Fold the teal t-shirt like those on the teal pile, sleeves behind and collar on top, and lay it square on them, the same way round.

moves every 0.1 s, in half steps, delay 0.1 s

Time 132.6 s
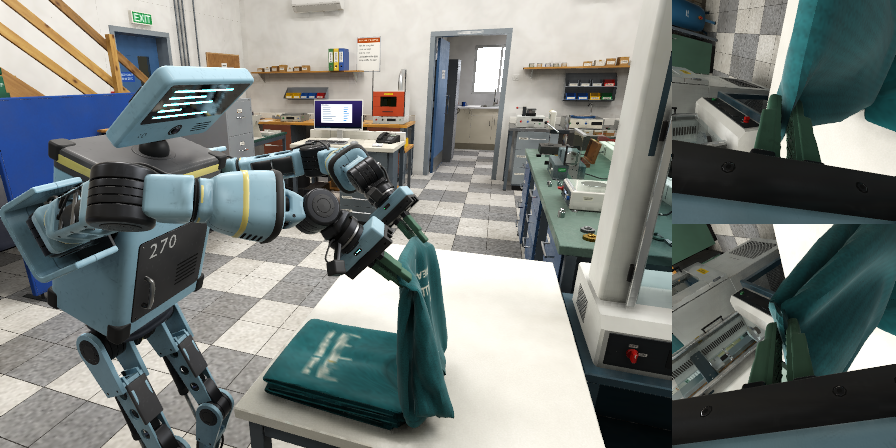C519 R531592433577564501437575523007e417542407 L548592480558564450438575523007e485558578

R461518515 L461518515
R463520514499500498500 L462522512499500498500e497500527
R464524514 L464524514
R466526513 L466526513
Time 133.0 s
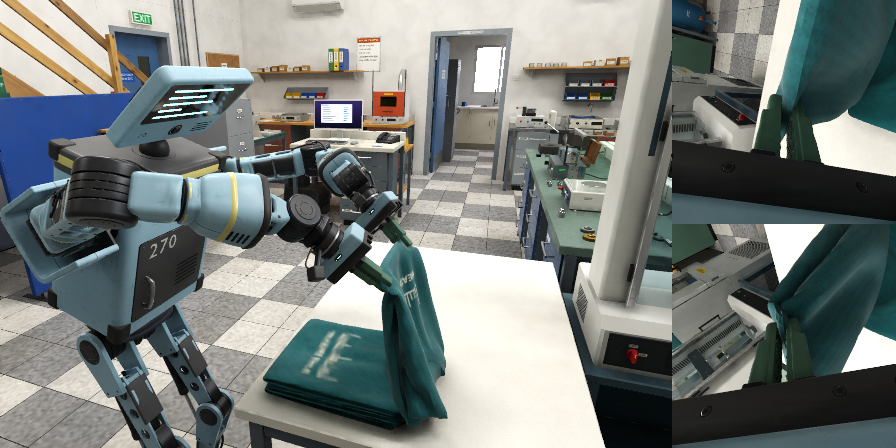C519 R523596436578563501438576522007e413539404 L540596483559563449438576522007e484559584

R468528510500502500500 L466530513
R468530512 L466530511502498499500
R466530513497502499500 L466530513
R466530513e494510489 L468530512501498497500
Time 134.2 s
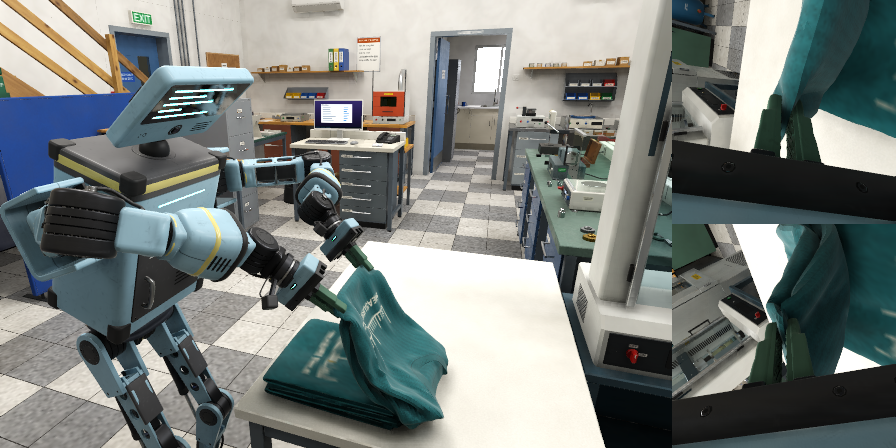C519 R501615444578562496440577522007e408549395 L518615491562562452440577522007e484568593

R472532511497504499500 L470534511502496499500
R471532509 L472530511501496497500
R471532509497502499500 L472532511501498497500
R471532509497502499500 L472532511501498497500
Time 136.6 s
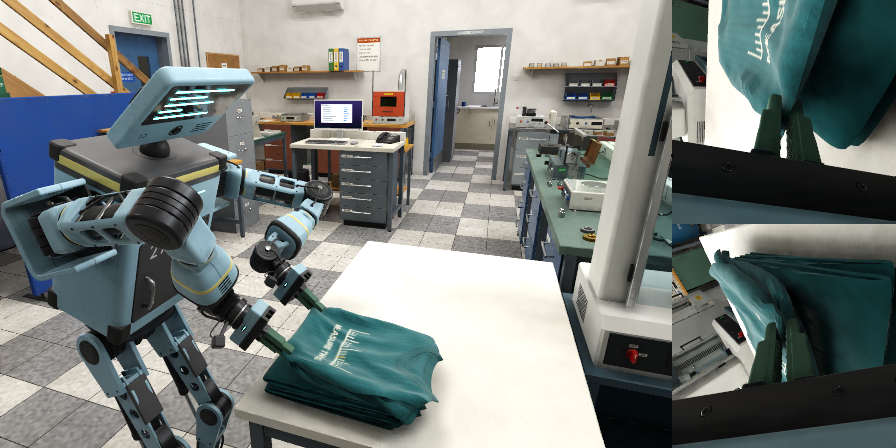C519 R472647454578559482444580520007e428552418 L488649503572558463445581520007e482593588

hold
hold
hold
R496504501501500502500e498506494 L498502501503498501500
R492508501500502504500e498510488 L496506501504496505500
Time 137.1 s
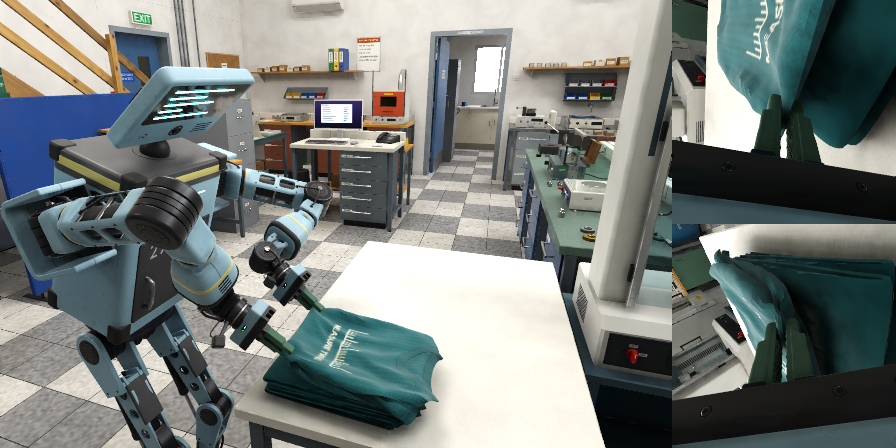C519 R472647454578559482444580520007e428552418 L487649503572558463445581520007e482593588

R488512502499504509500e498516488 L494508502505496507500
R486516503500504511500e498518488 L493510505507496508500
R488514502500504511500e496514491 L491508505507496508500
R486518503500504511500e499516492 L491512504508496510500
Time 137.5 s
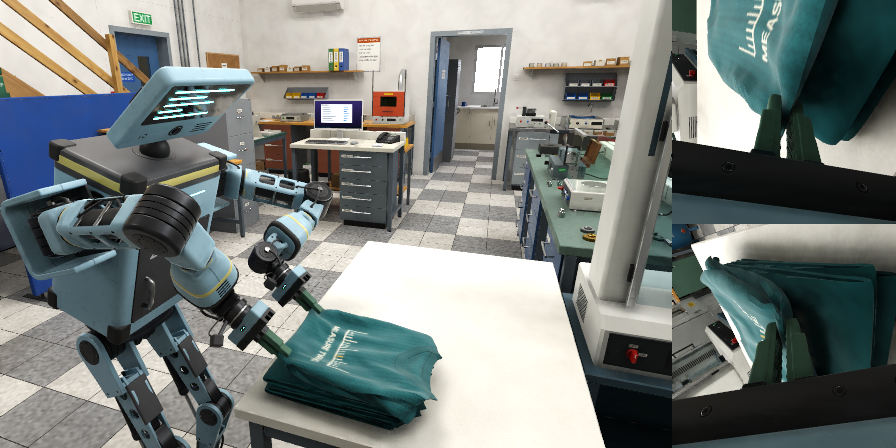C519 R470649454574564480440577521007e428554416 L486651503571563467441578522007e482594586

R486516503500506511500e500518494 L491512504508496510500
R486516503500506511500e499518492 L493512505508496510500
R489512504501504508500e498514490 L495508504507496508500
R490510502501502508500e496516491 L494508502507496506500
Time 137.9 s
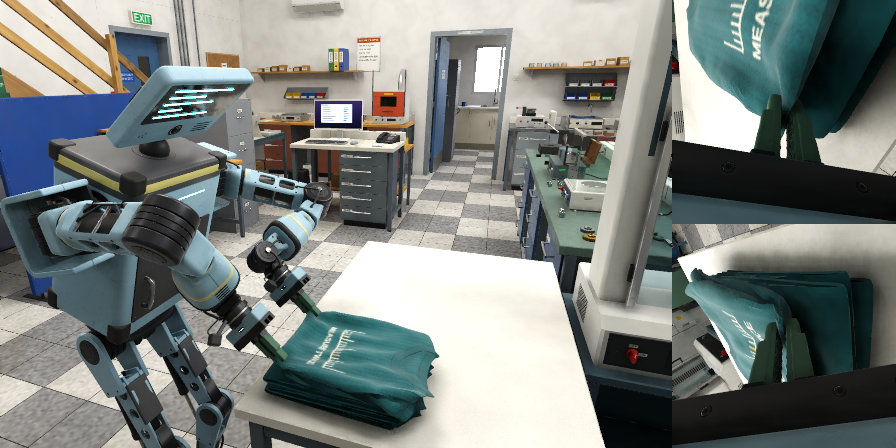C519 R467652455568569477435572524007e428558414 L485653504567569473435572524007e482593584

R494506500e497510493
Re497502499
hold
hold
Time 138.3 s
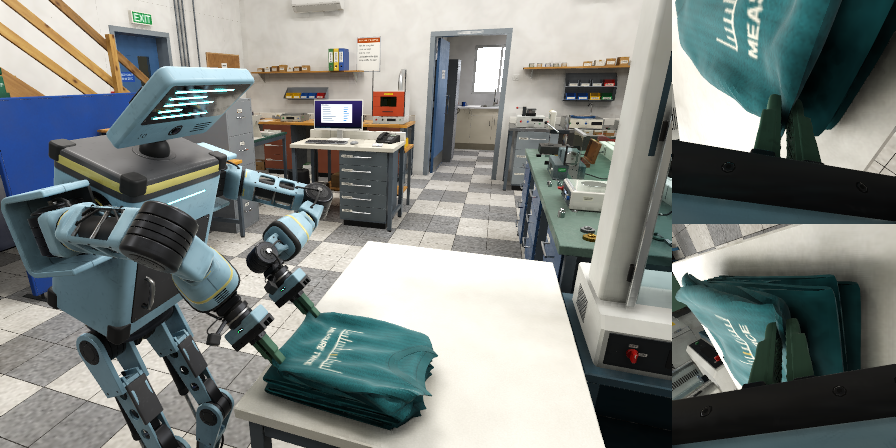C519 R466654455566572477432569525007e427560413 L484654504566572477433570525007e482594583

hold
hold
L500496500500500500529
L500494500
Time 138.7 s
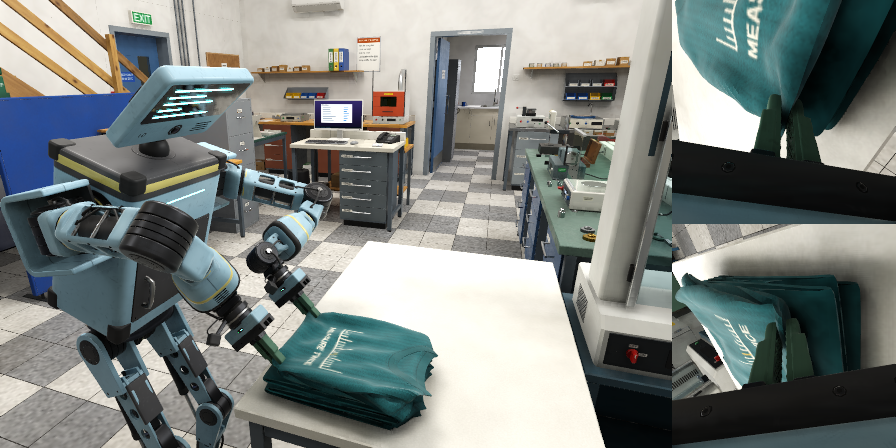C519 R466654455566572477432570525007e427560413 L484654504565572476433570525007e482594583

hold
hold
L500500494498502501500
L497500486494504502500
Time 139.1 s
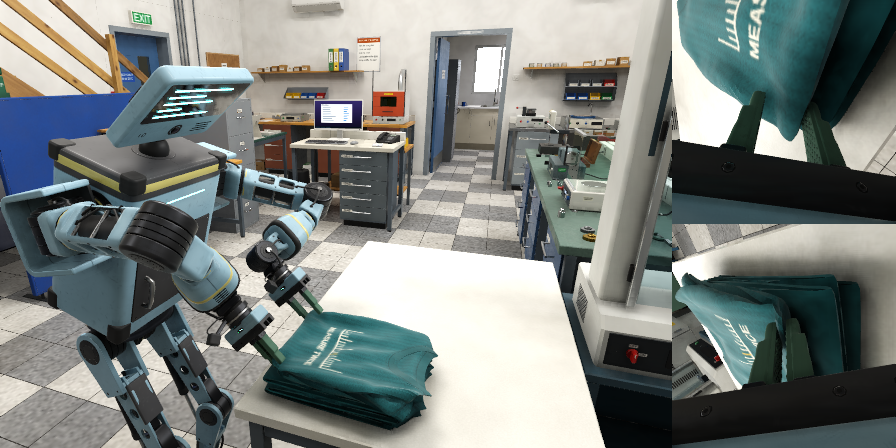C519 R466654455566572477432570525007e427560413 L484653504565572476433570525036e482593583

L495500481493506503500
L491500478493508503500
L490500474491510504500
L492500473491510504500
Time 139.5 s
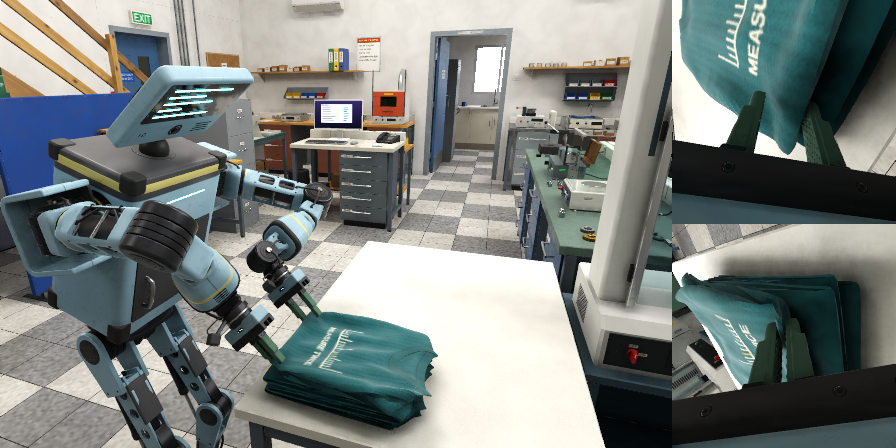C519 R466654455566572477432570525007e427560413 L483653500563572469432570525036e482594583

L493500475491510504500
L491500476491510504500
L492500479493508503500
L496500484494506502500
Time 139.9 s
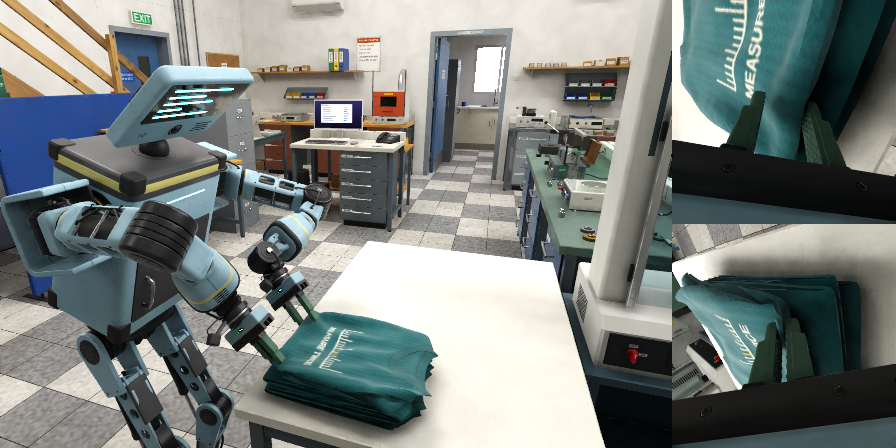C519 R466654455566572477432570525007e427560413 L481653495558571460432569524036e482595583

L496500491e503496497
hold
hold
hold
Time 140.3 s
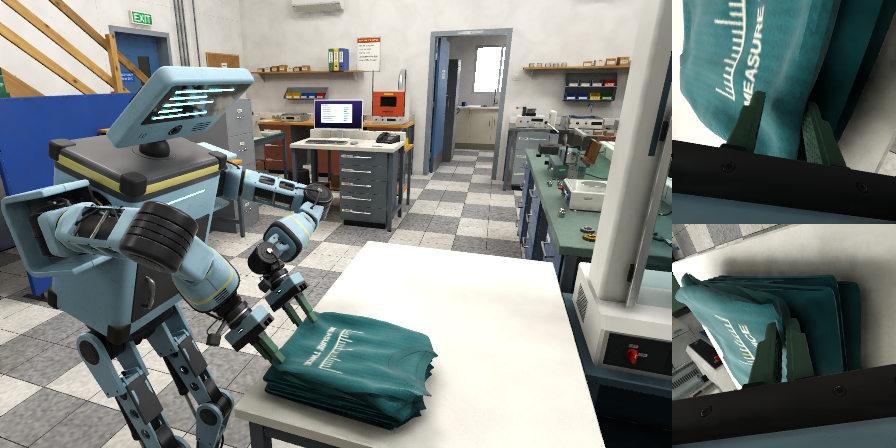C519 R466654455566572477432570525007e427560413 L480653493557571458432569525036e482595583

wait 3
L502502499499500498495
L502502499498500494500
L502500499496500489500
L504500499494500483500
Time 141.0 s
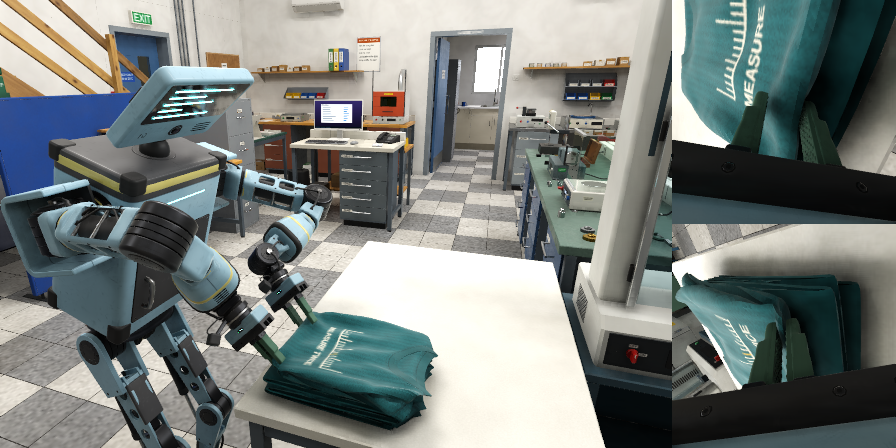C519 R466654455566572477432570525007e427560413 L481654493558569457434571524031e482595583

L504500499492500479500
L504500499492500479500
L504500499492500479500
L504498499495500481500
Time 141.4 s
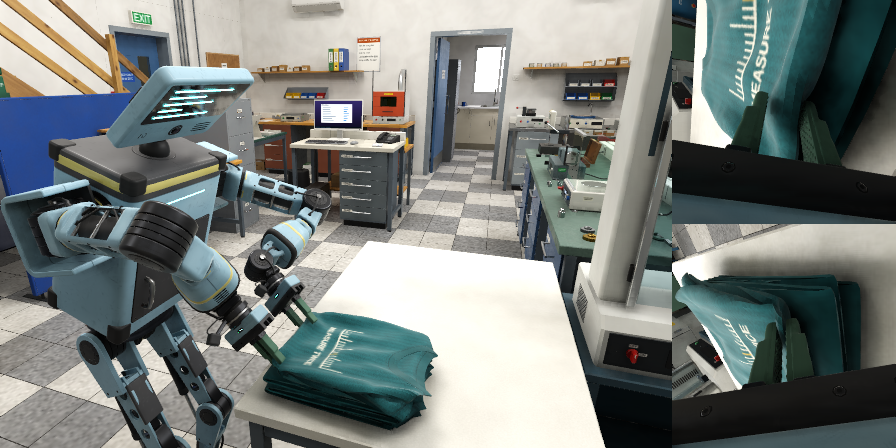C519 R466654455566572477432570525007e427560413 L481654493567558454444580520031e481599582

L502500499496500484500
hold
hold
hold
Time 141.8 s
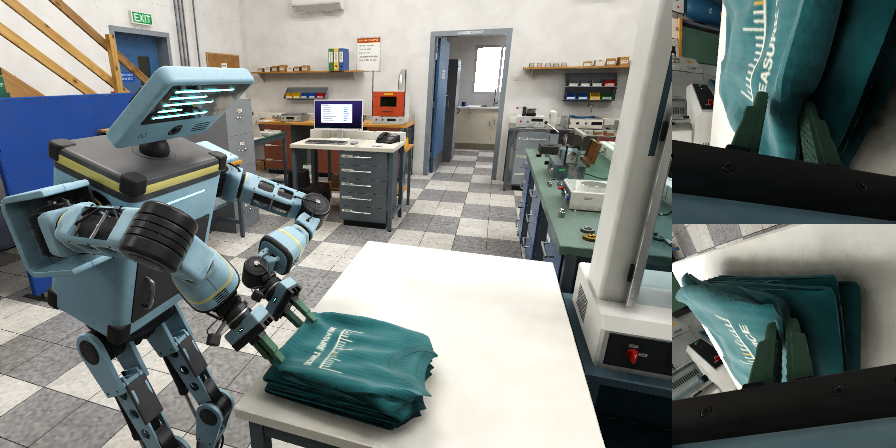C519 R466654455566572477432570525007e427560413 L482654492573549452453586517031e480602581

hold
L500500500500500500469
hold
hold
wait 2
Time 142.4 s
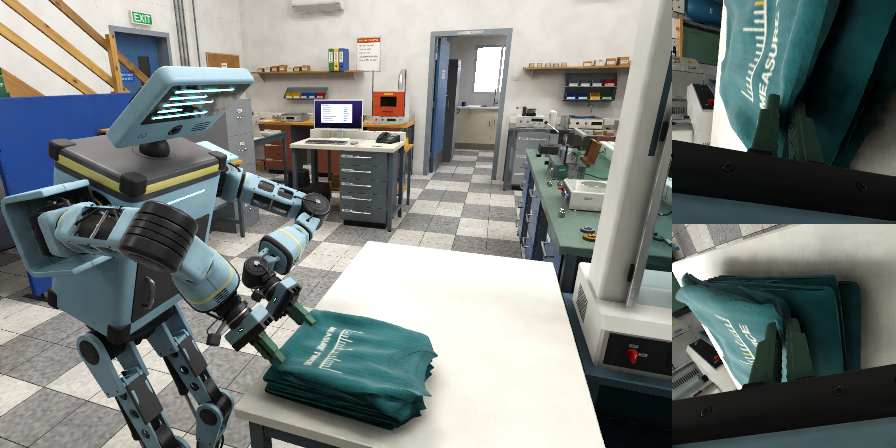C519 R466654455566572477432570525007e427560413 L482653492573549452453586517007e480602581

hold
L500502500
L500504500501500504500
L498504501502500506500e504490499
hold
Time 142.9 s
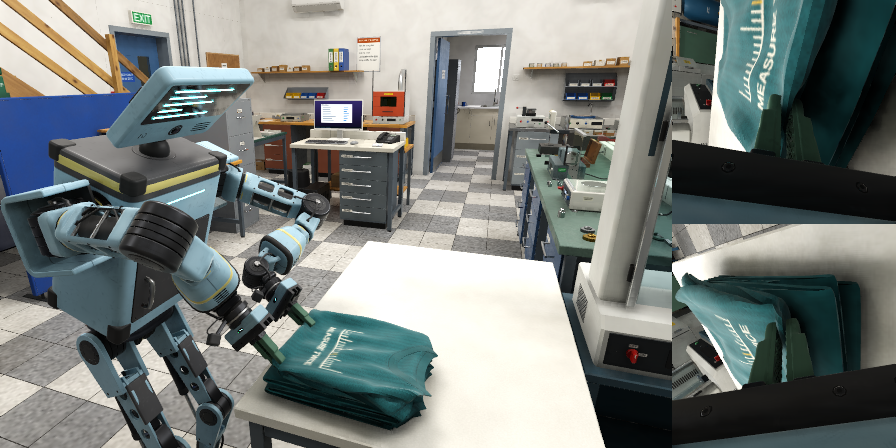C519 R466654455566572477432570525007e427560413 L482654492572551452451586518007e480602581

L500502500501500502500
L500502500
hold
hold
R500498500499500498526e499508496
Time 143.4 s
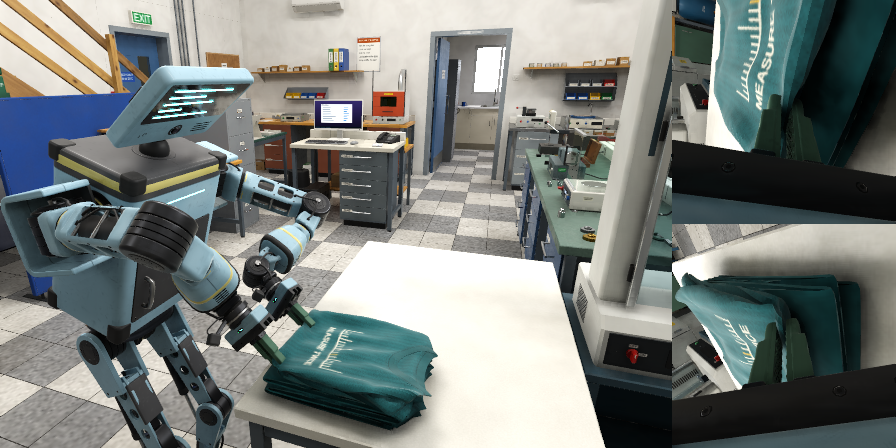C519 R466654455566572477432570525007e427560413 L482654492571552452450585519007e480601581

R502496499499500496500e497514493
Re497510493
R503498501
R503500507499498498500e499510496
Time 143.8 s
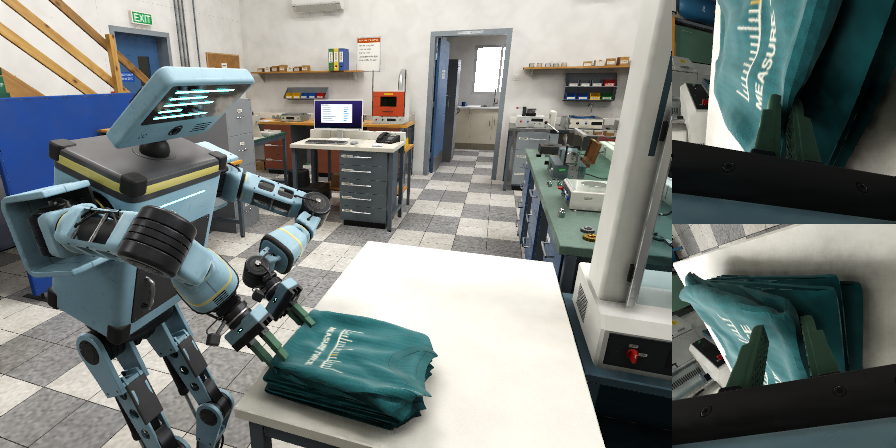C519 R466653455567571476434571524033e427562411 L482654492571552452450585519007e480601581

R505500513501496497500e498518494
R508502516504496494500
R510502520503494492500
R511498524503492492500
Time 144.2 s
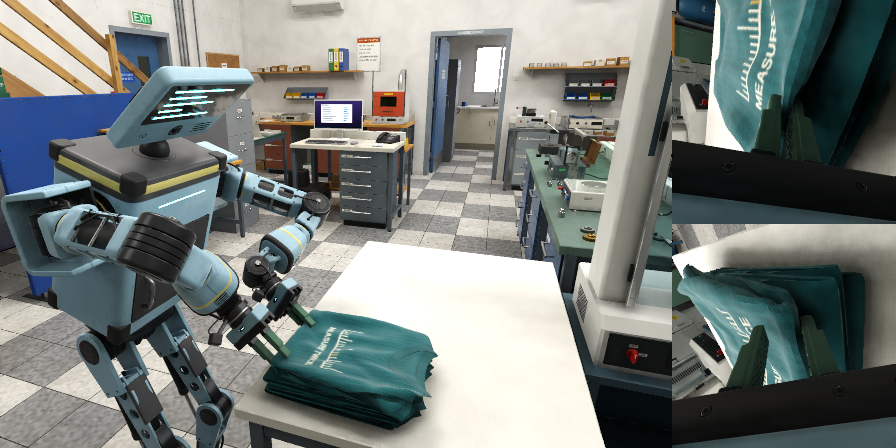C519 R467654458569569479435572524033e426565411 L482654492571552453450585519007e480601581

R509500524505492492500
R509500522505492492500
R509500522504494494500e506504511
R508500521504494494500e514486527
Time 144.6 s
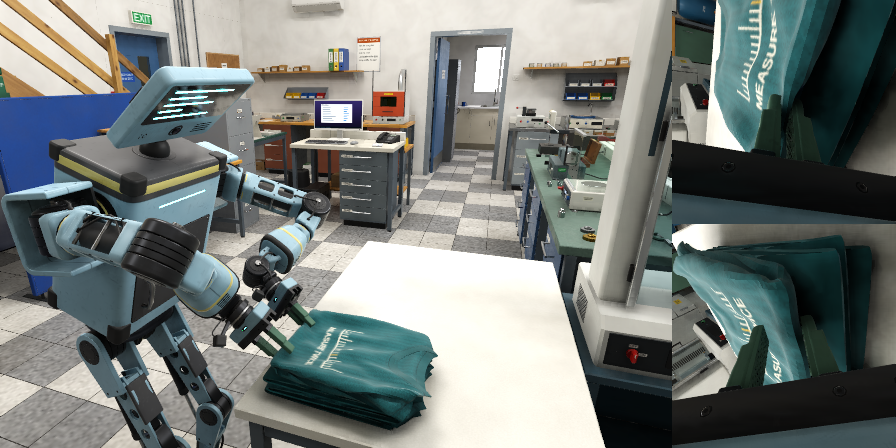C519 R469653463574566485438575522033e427567412 L482654492571552452450585518007e480601581

R506502517502494495500e523466545
R506502511500496494500e531452570
R508498503496500491500e531448582
R508496499e519468561
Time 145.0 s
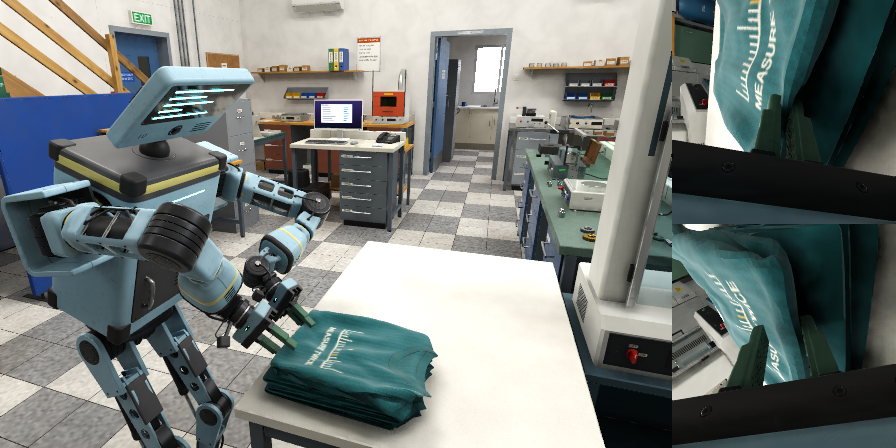C519 R471654466577563489440577521033e432561421 L482654492571552453450585519007e480601581

R504500499499502496500e509488522
hold
hold
hold
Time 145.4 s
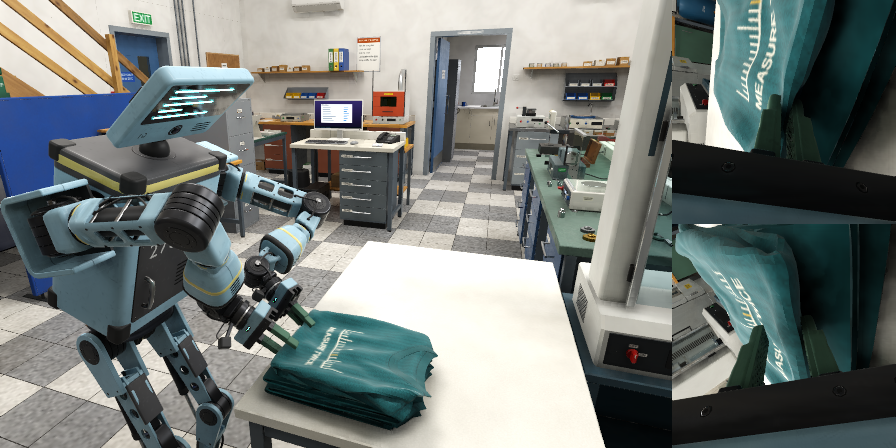C519 R472653466579559487444580521033e435557429 L482654492571552452450585519007e480601581

R500500500
R500500500500500500468
hold
hold
hold
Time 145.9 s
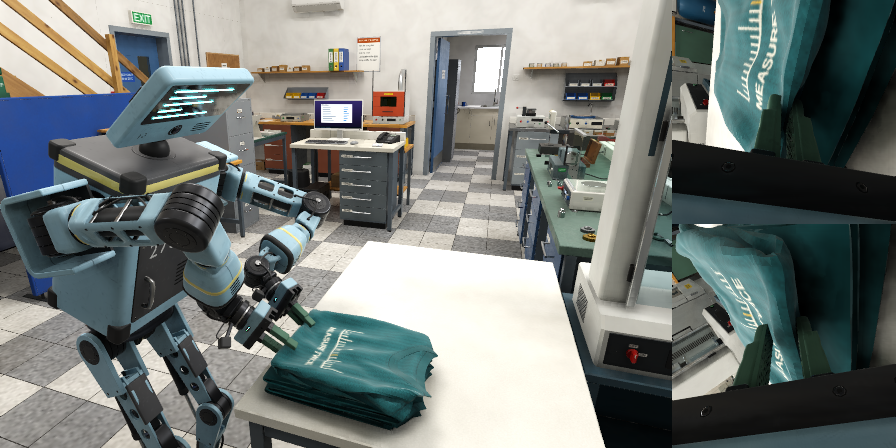C519 R472653466579559487444580521017e435557429 L482654492571552452450585519007e480601581

hold
hold
hold
R500502500501500502500e497504493
R498506501501500504500e496508484
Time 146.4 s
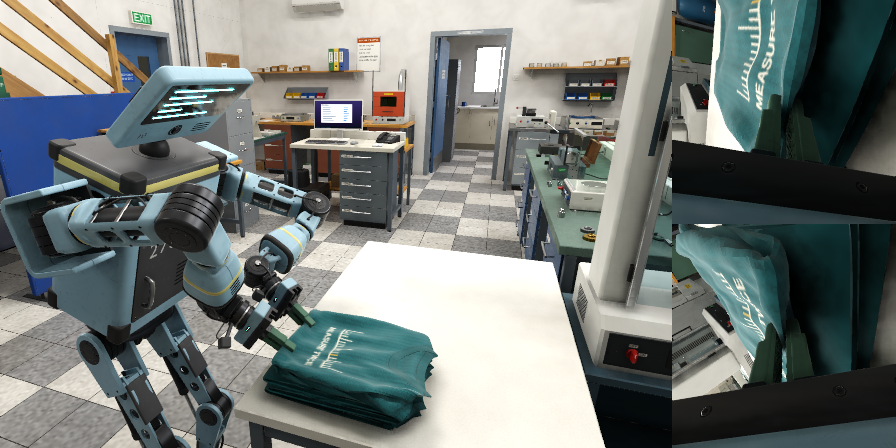C519 R472653466579560487443580521006e435557429 L482654492571552452450585518007e480601581

Re498508488
hold
hold
hold
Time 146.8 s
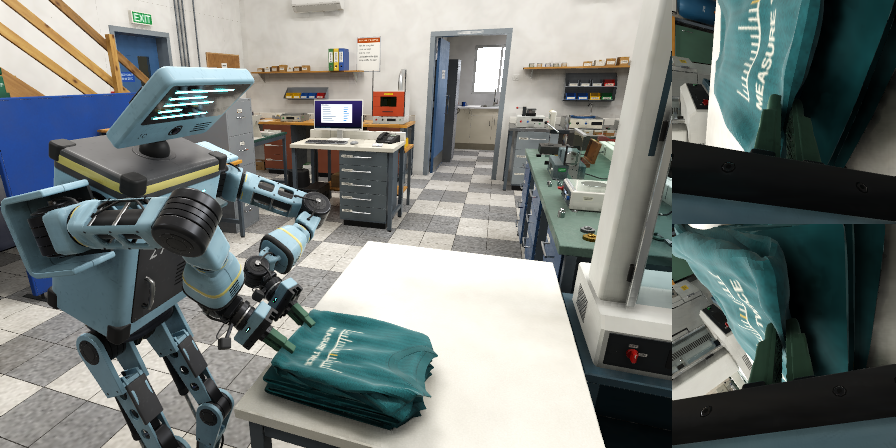C519 R471654466578561488442579521006e434559427 L482654492571552452450585518007e480601581

hold
R503496497501500502500e494498489 L504496499500500504500
R509490495501498502500e489494476 L508490499502500510500
R512484491503498503500e485492472 L512486498505500513500
R512486491503498503500e485494472 L510486498506500515500
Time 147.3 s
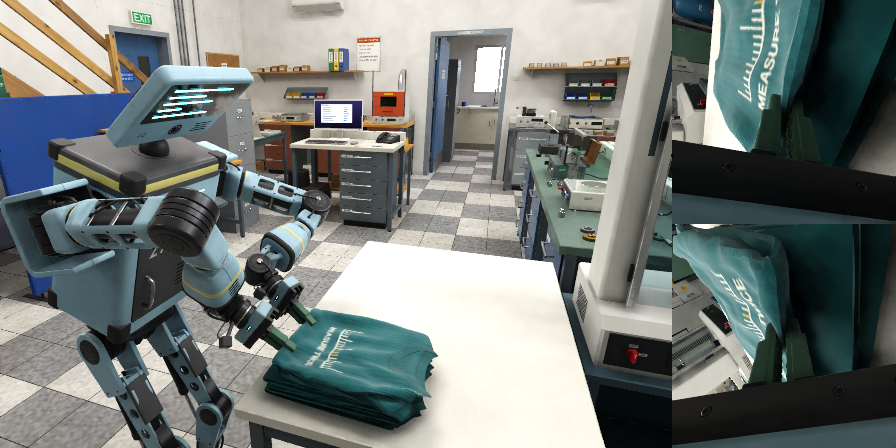C519 R472653465578561488442578521006e433558425 L483653492569554453448583519007e481599582

R512484493e486494473 L511482496505500513500
R511486494501498502500e486494475 L510486498504500509500
R511486494501498504500e486494475 L512486498503500507500
R514480492e484492474 L514480497
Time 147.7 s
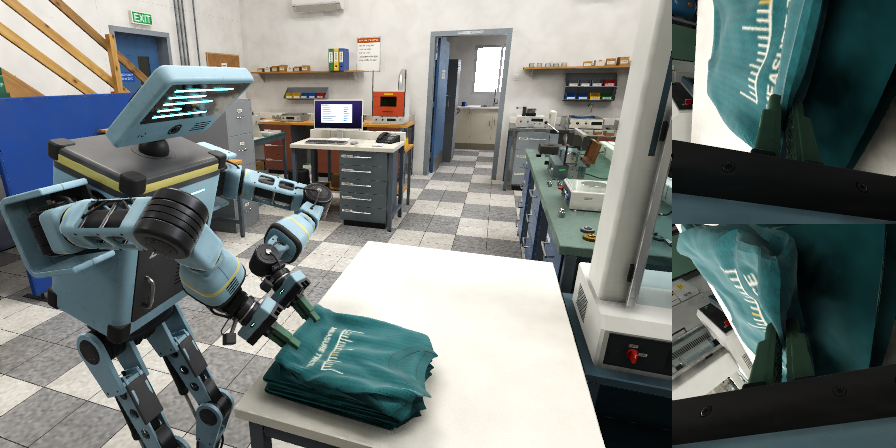C519 R475650464577563490440577522006e430557419 L485650492564562455440577522007e482594583

R516478492501500502500e483496472 L518476495500500504500
R518476491501500504500e480498469 L519476495
R520476490e479502467 L521478494501500504500
R524470489501500502500e477500468 L522470491
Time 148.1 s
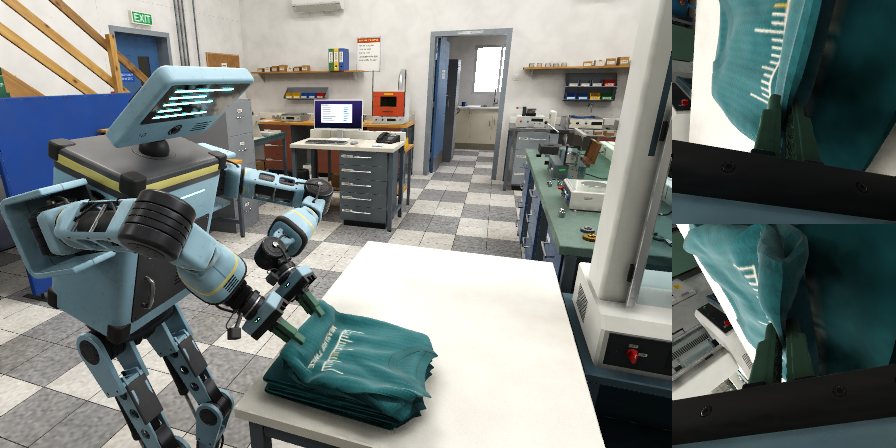C519 R478646463575565492438575522006e426556413 L488646491562564455438575522007e483590584

R522472490501500504500e480502469 L523470493501500504500
R524468491503500503500e479500472 L525468493501500504500
R526466490501500504500e479498474 L527466492502500506500
R529460487501500504500e482494481 L529460491501500504500
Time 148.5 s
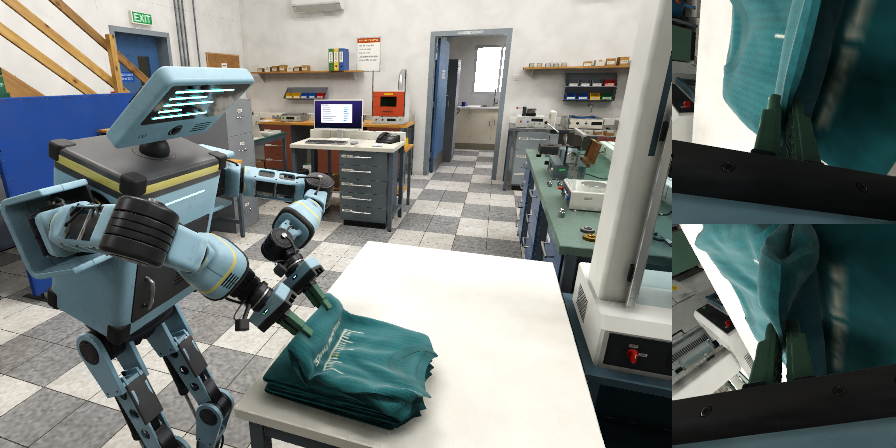C519 R483639461574567493436573523006e422556406 L493640489560566455436573523007e484585584

R527466487502500506500e486488486 L527466492504500505500
R530458489501500504500e487472494 L531460490502500506500
R532454488501500504500e491466504 L532456490501500504500
R532458488502500506500e491464504 L532460490502500506500
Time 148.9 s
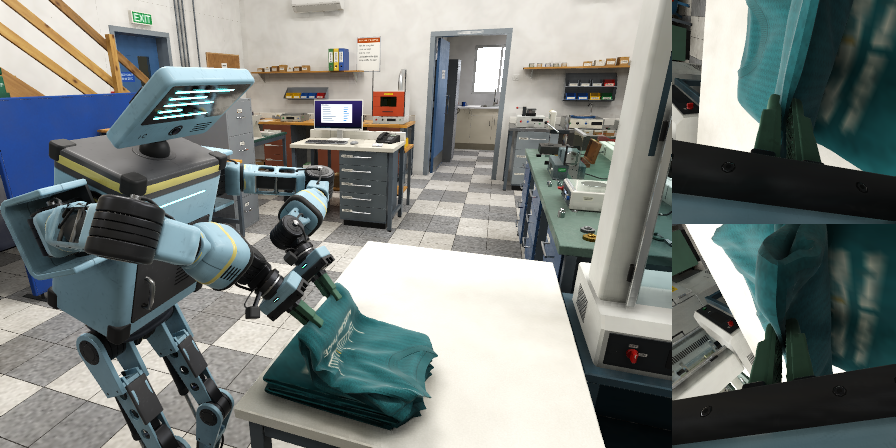C519 R489631459572569494434571524006e418553404 L499631486558569456434571524007e485578584

R531458486503500507500e491464505 L532460488503500507500
R535452485502500506500e489460506 L534454489502500506500
R533454485503500507500 L532454490502500506500
R534452487503502507500 L534452489503498507500
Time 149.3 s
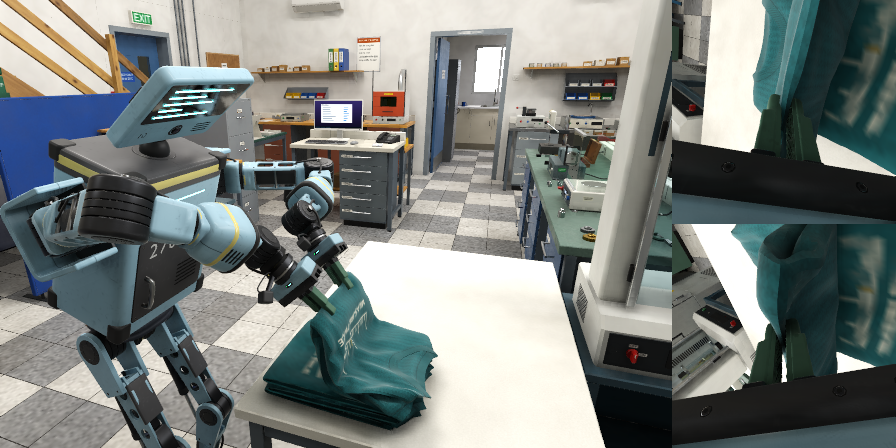C519 R496622456569572495431568525006e416545405 L507622484555572457431568525007e485571583

R534452487503502507500 L534454489503498507500
R536452486503500507500 L534454489503500507500
R535452485503500507500 L534454489505500507500
R533452485501500508500 L534452489505500507500
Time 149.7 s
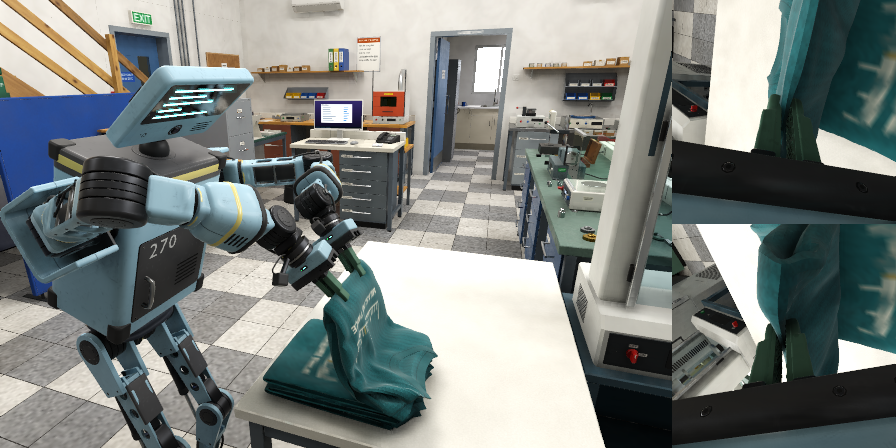C519 R504612454565576497427563527006e416540407 L514612481551576459427563526007e485565581

R533454485501500508500 L534454489503500507500
R535454485502500506500 L534454489503500507500
R533454485502500506500 L535456491503500507500
R531454486501502508500 L534454489503500507500
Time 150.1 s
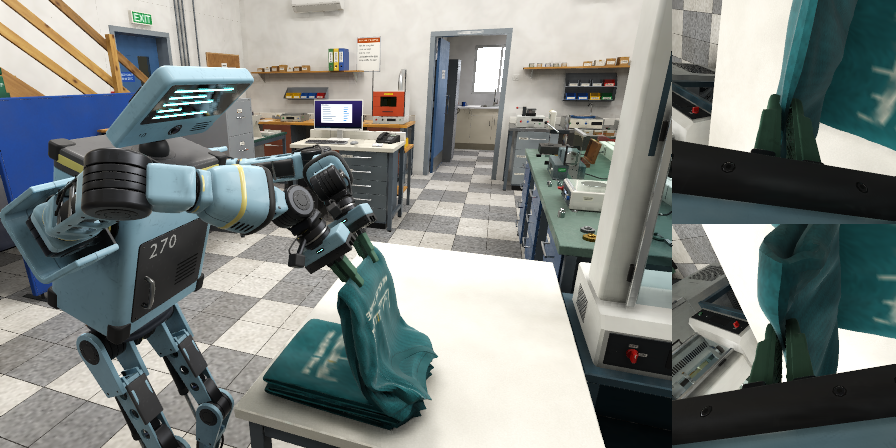C519 R511602451561579499424559528006e416537409 L521602479546579460424558528007e485561577

R525452488502502510500e512490521 L527452492505498507500
R520450490502500510500 L519450495505498507500
R516448492503500507500 L516450498503500507500
R514452492502502510500 L516454498504500509500
